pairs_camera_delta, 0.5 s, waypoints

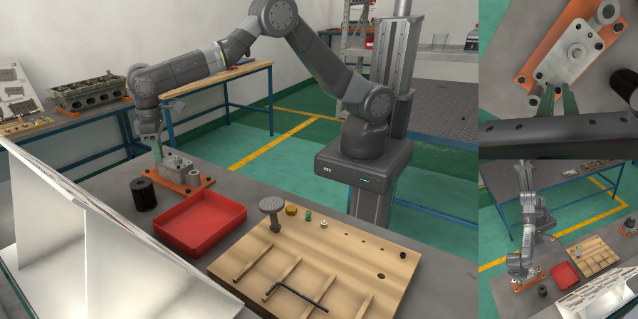R -234 -10 902, 7 88 46, 7 46 -89, 13. Base. Camera 465, -7 -88 -46

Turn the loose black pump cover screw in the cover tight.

position x=+0 y=+0 z=+0 rotation rx=+0.8 ry=+8.8 rz=+4.5 grip=-13 | base forward=+0 left=+0 turn_left=+0.0
